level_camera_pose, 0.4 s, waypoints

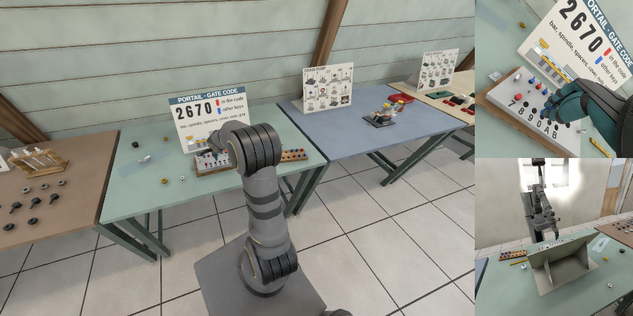R -105 596 560, 1 100 0, -20 1 98, 4, tips 13 31 105, 20 45 106, 5 49 106. Base. Camera 689, 0 74 68, 100 0 0
R474649390501600500480501598004t500500500i500500500m500500500 B500500500

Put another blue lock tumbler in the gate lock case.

R466653389500600500478500598000t501506498i499497499m500495498
